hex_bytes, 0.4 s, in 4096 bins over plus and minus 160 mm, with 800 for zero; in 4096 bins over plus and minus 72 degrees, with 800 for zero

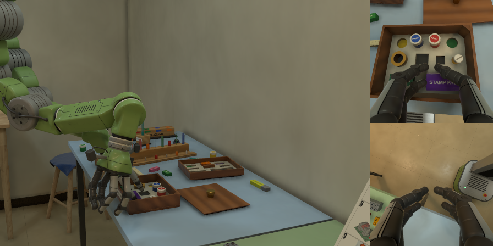R -202 444 1030, -24 94 -24, -71 0 70, 10, tips 18 -13 147, 18 13 147, -18 29 147, -18 -31 147. L -163 526 1360, 44 86 26, 39 8 -92, 10, tips 18 13 147, 18 -13 147, -18 -17 146, -18 69 145. Base. Camera 572, 0 21 98, 100 -1 0

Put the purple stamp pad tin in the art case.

800800800800800800EC38008008008008008008008008008008008007F77FF8307E87CF7F7EC4800800800800800800800800800800800800800800800
